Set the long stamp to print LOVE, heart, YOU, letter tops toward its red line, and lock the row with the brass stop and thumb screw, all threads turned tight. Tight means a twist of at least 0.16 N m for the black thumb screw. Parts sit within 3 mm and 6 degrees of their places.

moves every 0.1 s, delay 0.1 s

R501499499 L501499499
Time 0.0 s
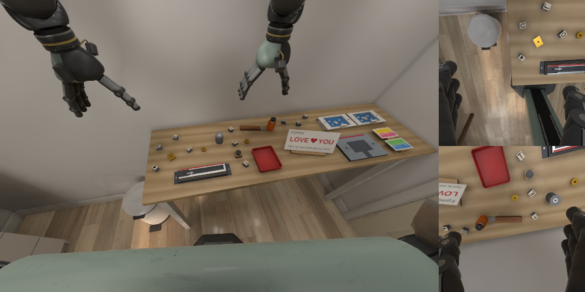C552 R533567362500600500400500496126t500425645i523574647m500574647r477574647e574488298 L416564339500600500600500504126t500576645i523426647m500426647r477426647e386487270

R501497499 L501497499
R501493499e498495502 L501493499e501494502
R501487498e499488502 L500486498e501487502
R501481498e498482502 L500480498e501482502
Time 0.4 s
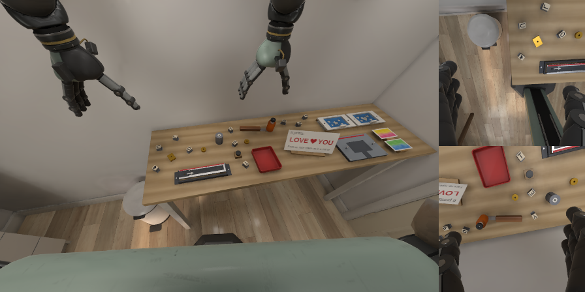C552 R533567362500600499400500496126t500425645i523574647m500574647r477574647e574489298 L416564339500600500600500504126t500576645i523426647m500426647r477426647e386488270

R501475498e497479501 L501476498e503478502
R500474499e496479501 L501475499e503478502
R500476499e496480501 L501476499e503479502
R501479499e497481501 L501478499e502479502
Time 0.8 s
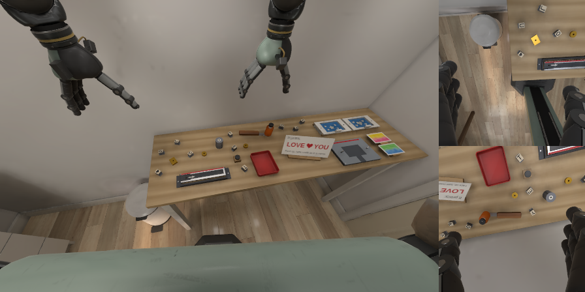C552 R533566362500600500400500496126t500425645i523574647m500574647r477574647e574489298 L416563339500600500600500504126t500576645i523426647m500426647r477426647e387488270

R501482499e499482502 L501481499e501481503
R500481498e499482502 L501480499e501481503
R500480498e498481502 L501479499e501480502
R501479499e498481502 L501479498e501480502
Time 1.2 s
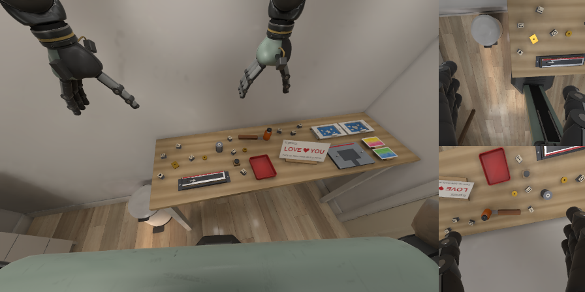C552 R533566362500600499400500496126t500425645i523574647m500574647r477574647e574489298 L416563339500600500600500504126t500576645i523426647m500426647r477426647e387488269

R501478499e498480502 L500479498e502480502
R501480498e498481502 L500480499e501480503
R501479498e498480502 L501479499e502480503
R501479499e498480502 L501478499e502479502
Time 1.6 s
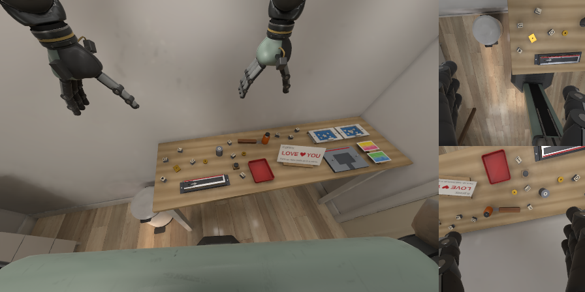C552 R533566362500600499400500496126t500425645i523574647m500574647r477574647e574489298 L416563339500600500600500504126t500576645i523426647m500426647r477426647e387488269

R500479499e498481502 L501479498e501480503
R500483498e499482503 L501483498e499482504
R501490498e500488504 L501489498e499487504
Re499496503
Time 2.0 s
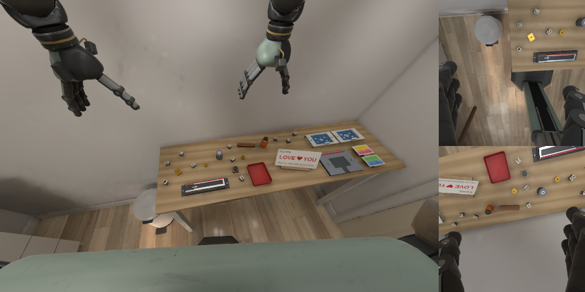C552 R533567362500600499400500496126t500425645i523574647m500574647r477574647e574489298 L416564339500600500600500504126t500576645i523426647m500426647r477426647e386488270

hold
R501499499
hold
hold
B500500501
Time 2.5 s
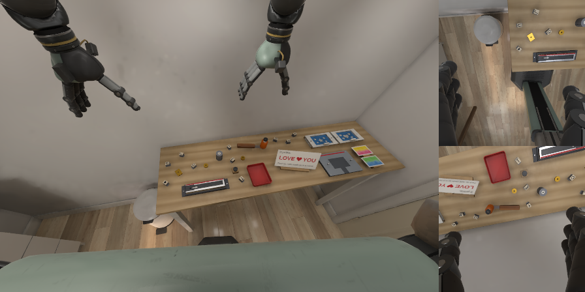C552 R533568362500600499400500496126t500425645i523574647m500574647r477574647e574488298 L416564339500600500600500504126t500576645i523426647m500426647r477426647e386487269

B501499508
R501499499 B503497521
B505495535
B507494546
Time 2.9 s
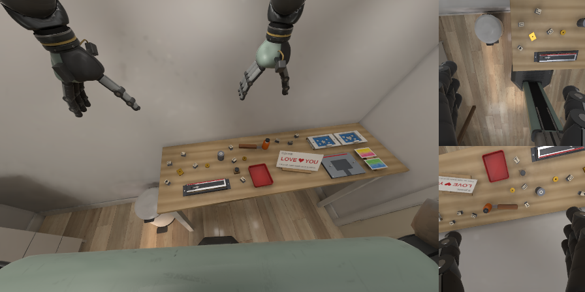C552 R533567362500600500400500496126t500425645i523574647m500574647r477574647e574488298 L416564339500600500600500504126t500576645i523426647m500426647r477426647e386487270

B508493556
B509492564
B510491570
L500499498 B511491574
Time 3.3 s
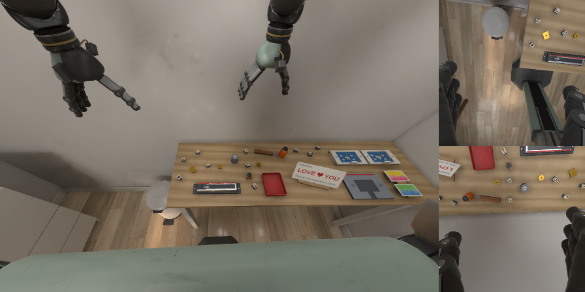C552 R533568362500600499400500496126t500425645i523574647m500574647r477574647e574488298 L416564339500600500600500504126t500576645i523426647m500426647r477426647e386487269

B510491573
B510491569
B509491564
B508493557
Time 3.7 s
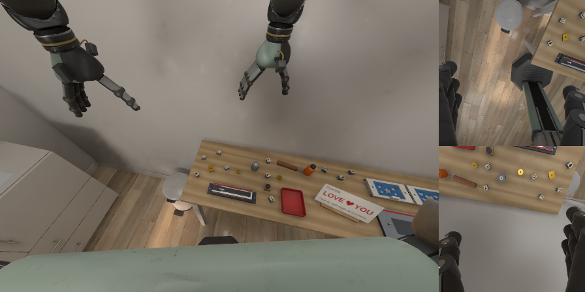C552 R533567362500600499400500496126t500425645i523574647m500574647r477574647e574488298 L416564339500600500600500504126t500576645i523426647m500426647r477426647e386487269

B506494546
B505496534
B503497521
hold
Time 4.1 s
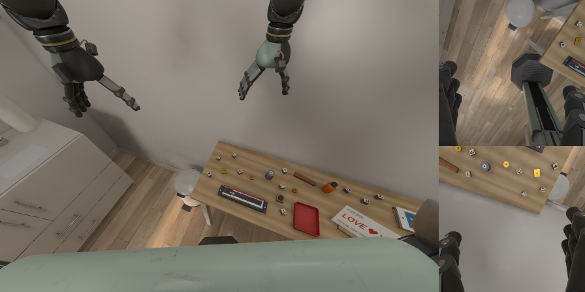C552 R533567362500600499400500496126t500425645i523574647m500574647r477574647e574488298 L416564339500600500600500504126t500576645i523426647m500426647r477426647e386487269

hold
hold
hold
hold
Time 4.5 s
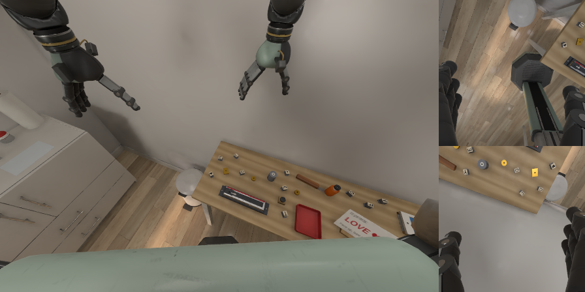C552 R533567362500600499400500496126t500425645i523574647m500574647r477574647e574488298 L416564339500600500600500504126t500576645i523426647m500426647r477426647e386487270

hold
Ri500503499r500503499
Ri500511495r500511495
Ri500517491r500517491
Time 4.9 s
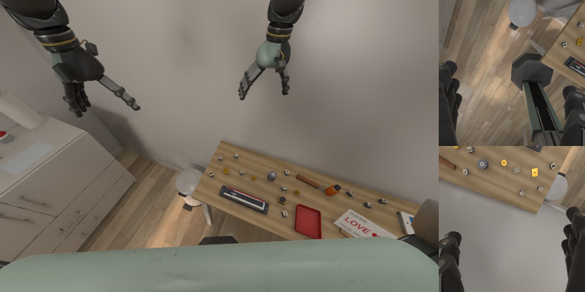C552 R533567362500600499400500496126t500425645i523574647m500574647r477574647e574488298 L416564339500600500600500504126t500576645i523426647m500426647r477426647e386487270

Ri500519489r500519489
Ri500514491r500514491
Ri500512491r500512491
Ri500509493r500509493
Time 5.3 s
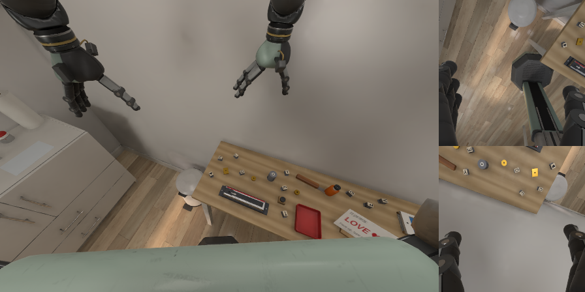C552 R533567362500600499400500496126t500425645i523593637m500574647r477593637e574488298 L416564339500600500600500504126t500576645i523426647m500426647r477426647e386487270

hold
Ri500504497r500504497
R500505499500501500500t500504500m500496500
R499514499500503500500t500507500m500493500
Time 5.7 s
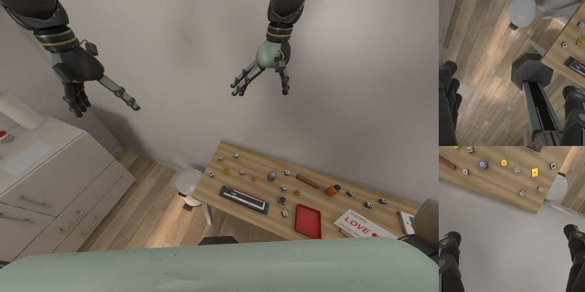C552 R533567362500600499400500496126t500424645i523602630m500574647r477602630e574488298 L416564339500600500600500504126t500576645i523426647m500426647r477426647e386487270

R498523500500505500500t500510500m500490500
R498528501500506500500t500511500m500490500
R497533501500508500500t500510500m500489500
R496536501501509500500t500508500m500489500
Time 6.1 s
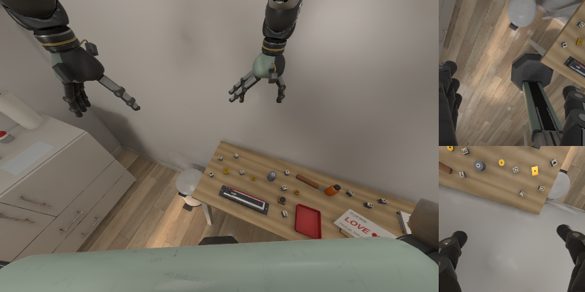C552 R532577363501600499400501503111t500434645i523603629m500563647r477603629e576493302 L416564339500600500600500504126t500576645i523426647m500426647r477426647e386487270

R496539501501508500500t500506499m500489499
R496541501500509500500t500506499m500489499e499521515
R496540501500509500500t500506500m500489500e496521515
R496540502501509500500t500507500m500489500e497523515
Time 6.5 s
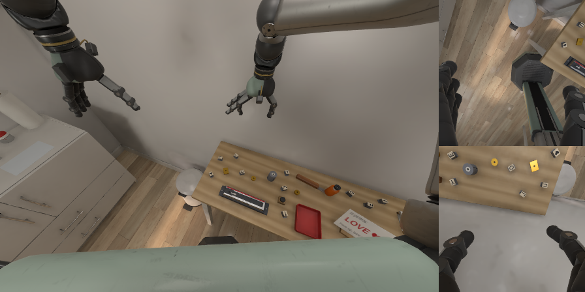C552 R530594364501600499401501517090t500442645i523603629m500550646r477603629e577502308 L416564339500600500600500504126t500576645i523426647m500426647r477426647e386487270

R496540502501509500500t500508500m500488500e497525515
R496540502500509500500t500509500m500488500e495525515
R496540502500509500500t500509500m500488500e494526514
R496540501501509500500t500509500m500489500e493526513
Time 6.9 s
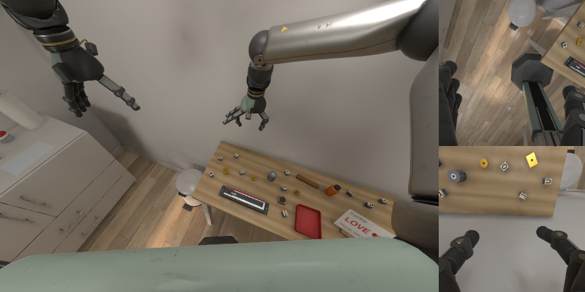C552 R528612365501600499405501530070t500450645i523603629m500537646r477603629e576512315 L416564339500600500600500504126t500576645i523426647m500426647r477426647e386487270

R496540501501509500500t500509500m500495500e493527512
R496540502500508500500t500509500m500495500e491528512
R496540502500508500500t500510500e494533511
R496540502501509500500t500511500e495537510
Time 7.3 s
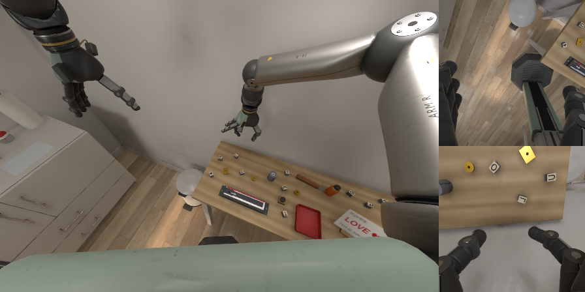C552 R526631367502600499410502543051t500459645i523603629m500528647r477603629e573524320 L416564339500600500600500504126t500576645i523426647m500426647r477426647e386487269

R496540501501510500500t500504500
R496538502500510500500t500508498i500498502m500487496r500498502
R495535502500511500500t500502499i500500499m500500501r500500499
R495531502501511500500t500505500m500502501
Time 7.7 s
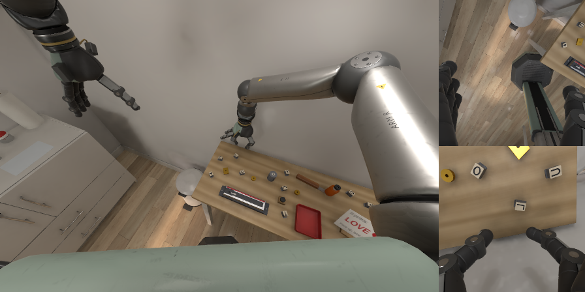C552 R524648368502600498417502556039t500467645i523602629m500524646r477602629e570538324 L416564339500600500600500504126t500576645i523426647m500426647r477426647e386487269

R495523502501511500500t500507499i500499501m500495499r500499501
R495518502500511500500t500503500i500502498m500503500r500502498
R496511502500508500500t500501500
Ri500503497r500503497
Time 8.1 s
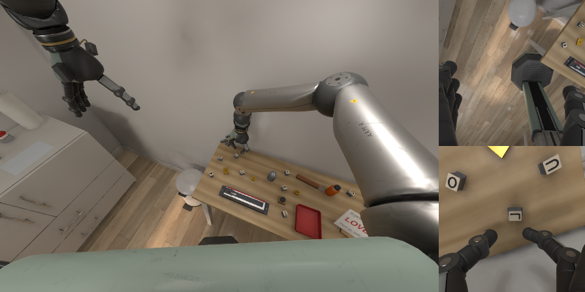C552 R521660369502600498428502569029t500473644i523600632m500520645r477600632e565548325 L416564339500600500600500504126t500576645i523426647m500426647r477426647e386487269

R501499499501501500500i500504497r500504497
hold
Ri500502498r500502498
R501509499i500501499r500501499
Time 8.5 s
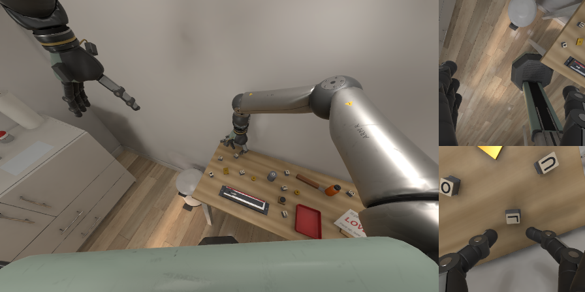C552 R521661370502600499430502572035t500473645i523602630m500525646r477602630e565549325 L416564339500600500600500504126t500576645i523426647m500426647r477426647e386487269

R501526500t500504499i500499501m500493498r500499501
R500529500t500501500i500501500m500499500r500501500e488520499
R500520500t500503500i500499500m500496500r500499500e489513500
R501510499t500509498i500497503m500488497r500497503
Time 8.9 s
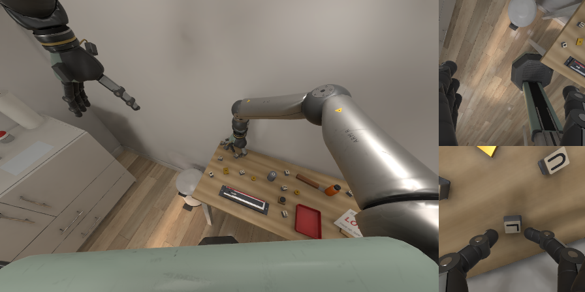C552 R520670370502600498430502572030t500474644i523603629m500522645r477603629e562555325 L416564339500600500600500504126t500576645i523426647m500426647r477426647e386487269

R501506497t500500501i500499500m500499500r500500499
R501503498t500499501i500503497m500503501r500503497
Ri500503497m500508502r500503497
Rm500505501
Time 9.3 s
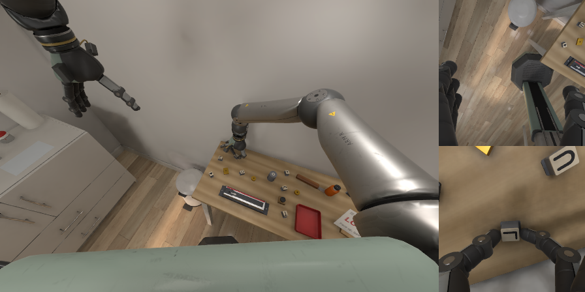C552 R521673370502600499430502572025t500477644i523600631m500519645r477601631e561557325 L416564339500600500600500504126t500576645i523426647m500426647r477426647e386487269

hold
R501499499
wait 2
R502498498
hold
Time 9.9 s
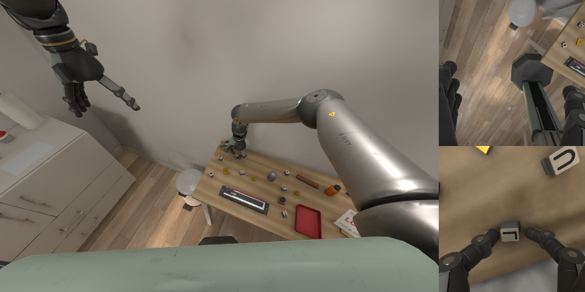C552 R521673370502600499430502572031t500475645i523602629m500524646r477602629e561557325 L416564339500600500600500504126t500576645i523426647m500426647r477426647e386487269

hold
Rt500501500
Rt500504500m500497500
Rt500505500m500493500
Rt500505500m500490500
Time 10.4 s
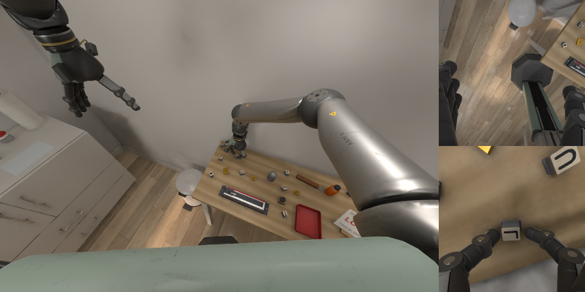C552 R521673370502600499430502572028t500477645i523602629m500523646r477602629e561557325 L416564339500600500600500504126t500576645i523426647m500426647r477426647e386487269

Rt500505500m500495500
Rt500505500m500495500
Rt500502499m500497499
Rt500505498i500497503m500492497r500496503
Rt500506498i500494505m500489496r500494505
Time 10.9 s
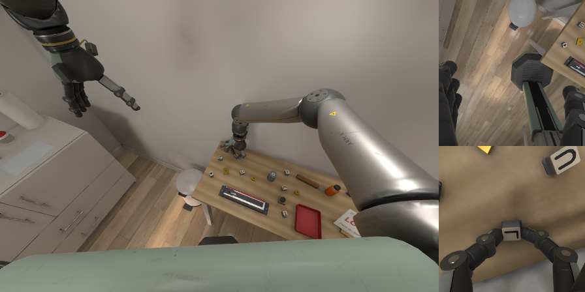C552 R521673370502600499430502572019t500481645i523602629m500517647r477602629e561557325 L416564339500600500600500504126t500576645i523426647m500426647r477426647e386487269

Rt500506498m500490496r500494505
R501498498t500507498i500494505m500490497r500494505
R500490496500497501500i500494505r500494505
R499479493500494501500i500493505r500493505
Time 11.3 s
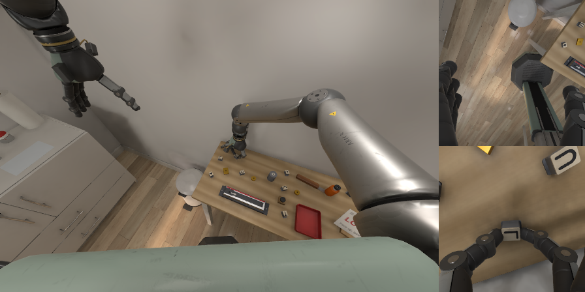C552 R521673370502600499430502572017t500481645i523597634m500516646r477596634e561557325 L416564339500600500600500504126t500576645i523426647m500426647r477426647e386487269

R497476484501485501500i500493505r500493504
R494480472501472501500t500506498m500489496r500493504
R492487463501463502500i500495503r500493504e510477498
R492492462501461503500r500493504e511486498
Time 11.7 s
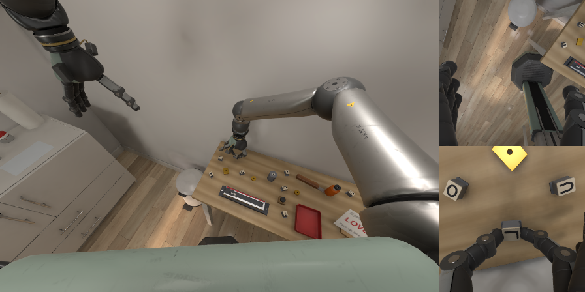C552 R519664363500600500415500552017t500481645i523589640m500517647r477588640e567549325 L416564339500600500600500504126t500576645i523426647m500426647r477426647e386487269

R493495463500462502500r500493504e513495498 Le501499503
R492497462500461502500i500497502r500493503e507495498
R492497462499461502500e502492499
R491494463499461503500e503494499
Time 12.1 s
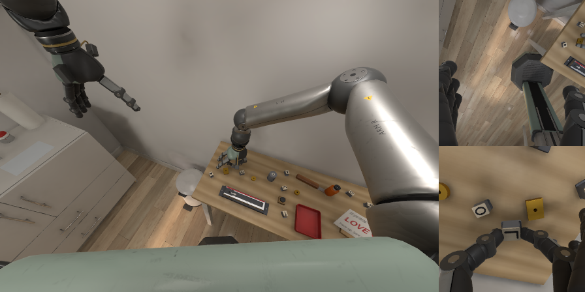C552 R515662346497600500400497495017t500481645i523586642m500516647r477581644e572543324 L416564339500600500600500504126t500576645i523426647m500426647r477426647e386487270

R491496462498462503500e504501499
R491497461498461502500i500501499e499500500
R492496464498461502500e491495501
R492498464498462502500e486493502
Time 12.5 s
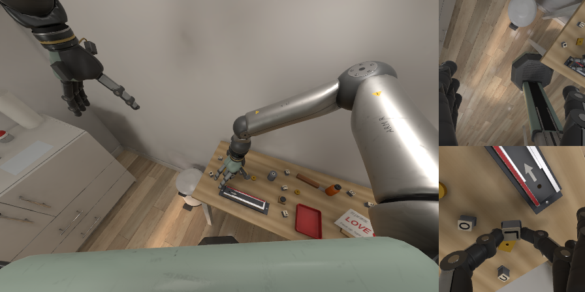C552 R511659330494600495420492440017t500481645i523584643m500516647r477577645e573541323 L416563339500600500600500504126t500576645i523426647m500426647r477426647e386487269

R493503469498469501500i500498501e484497503
R495508477498477501500e489505503
R497508486499486501500e495510502
Re499508500
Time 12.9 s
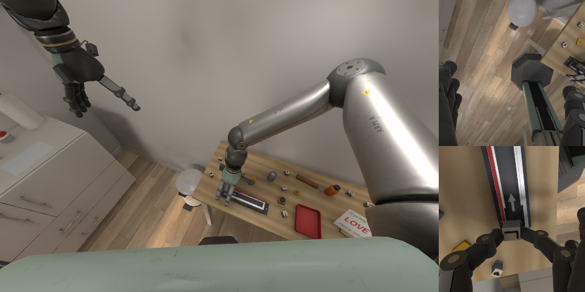C552 R508662317495599490457489410017t500481645i523584643m500516647r477577645e568541325 L416565339500600500600500504126t500576645i523426647m500426647r477426647e386488270

R501500499500499500500
hold
R500498499
hold
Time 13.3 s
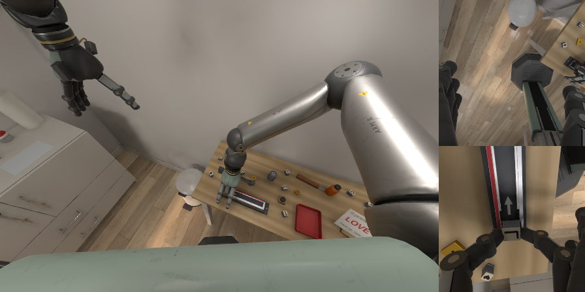C552 R507662316495599490462489408017t500481645i523583643m500516647r477577645e567541324 L416563339500600500600500504126t500576645i523426647m500426647r477426647e386487269

hold
R500500499
R500500499
hold
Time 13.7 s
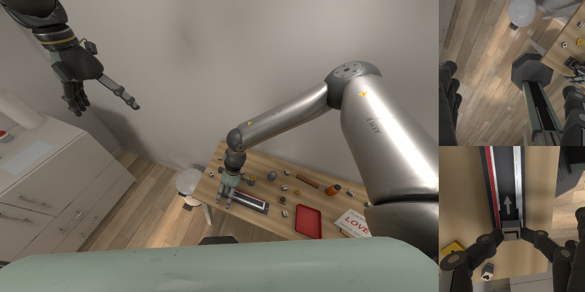C552 R507662316495599489462489408017t500481645i523583643m500516647r477577645e567542325 L416564339500600500600500504126t500576645i523426647m500426647r477426647e386487270

hold
R502502499497501501500
R504505500494502502500
R504506500
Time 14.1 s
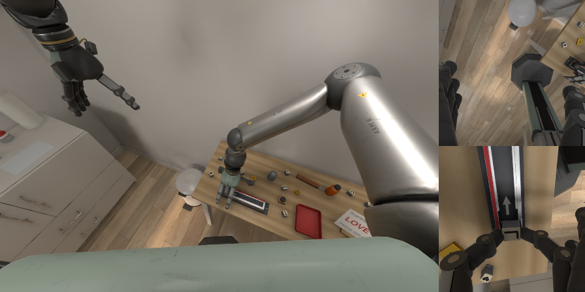C552 R507663316494599486461485409017t500481645i523583643m500516647r477577645e568542325 L416564339500600500600500504126t500576645i523426647m500426647r477426647e387487270

R502504500
R501502500
R502500500
R501501499504500498500e500506501
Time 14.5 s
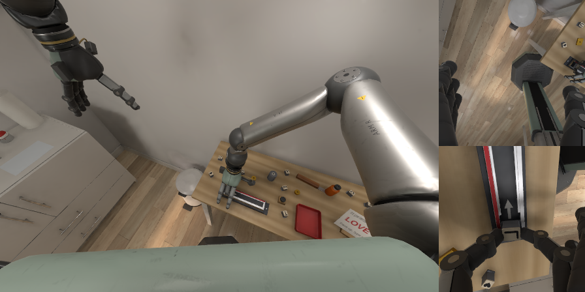C552 R508665316493599484460483410017t500481645i523583643m500516647r477577645e569544324 L416564339500600500600500504126t500576645i523426647m500426647r477426647e386487269

R501502497509500497500e497509501
R501504494512500495500
R500504494512500495500
R501502495507500497500
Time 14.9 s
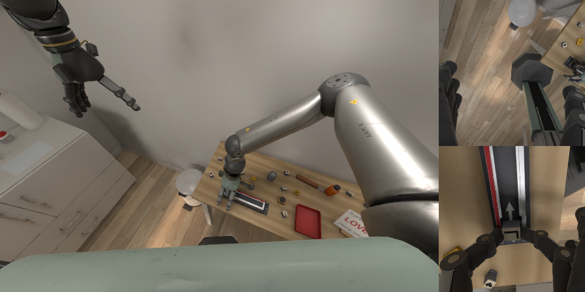C552 R508667315499600498460497409017t500481645i523583643m500516647r477577645e567548325 L416564339500600500600500504126t500576645i523426647m500426647r477426647e386487270

R504501496
R509501495
R513500494500500500500
R514500494
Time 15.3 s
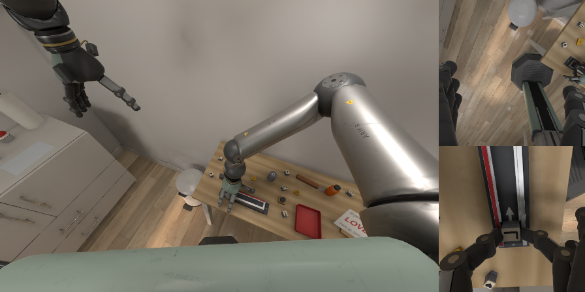C552 R510667314501600502459502409017t500481645i523583643m500516646r477577645e565548325 L416565339500600500600500504126t500576645i523426647m500426647r477426647e386487270

R513500494
R508500496
hold
hold
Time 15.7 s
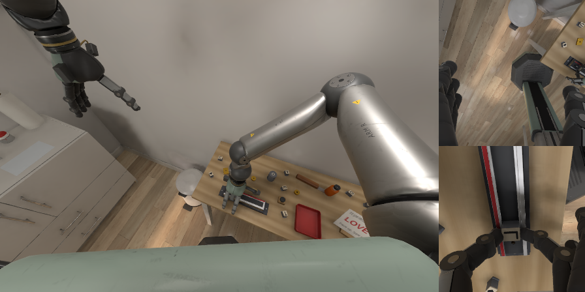C552 R514667312501600502459502409017t500481645i523583643m500516646r477577645e569547325 L416564339500600500600500504126t500576645i523426647m500426647r477426647e386487270

hold
R501499499t500505499i500499500m500493498
Rt500502499m500497499
R501499499t500499500i500501500m500501500
R500498500i500501500
R500497500t500499500m500501500
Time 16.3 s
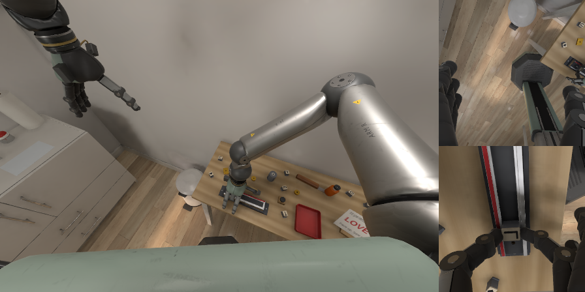C552 R514667312501600501459502409019t500480645i523582643m500517647r477577645e569547325 L416564339500600500600500504126t500576645i523426647m500426647r477426647e386487270

R501496500500501500500t500499500
R503489504500505500500t500497500i500501499m500503500r500502499
R506483512500511500500t500493500i500507495m500507500r500509495
R513486528499524501500i500513491m500508500r500514493
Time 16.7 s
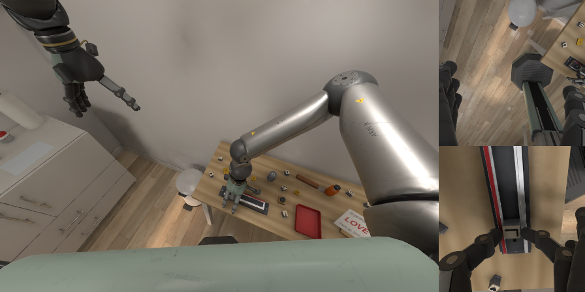C552 R514665313501600501456502410022t500479645i523583644m500519647r477578645e570546324 L416564339500600500600500504126t500576645i523426647m500426647r477426647e386487270

R519493544498536502500i500515490m500506500r500518490
R522497550498540502500i500512492m500503500r500513492
R522499549499540502500i500508493r500511492e520504494
R517504539500533501500i500504496e510507497
